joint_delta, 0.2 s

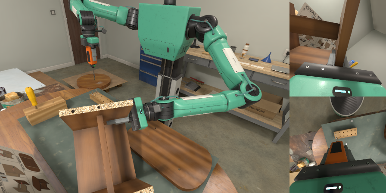R joints 111 61 -112 128 -84 82 -110, 440 -269 478, -1 0 -100, 9 100 -1, 42. L joints 40 46 -58 98 -55 -9 -33, 722 172 432, 83 -56 1, -46 -67 58, 16. Torso joints 812. Base. Camera 987 480 772, -71 -46 -53, -58 81 6

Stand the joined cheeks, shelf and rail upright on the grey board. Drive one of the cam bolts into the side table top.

R501498501497503501499490 L495486458514458456425484 B500500500
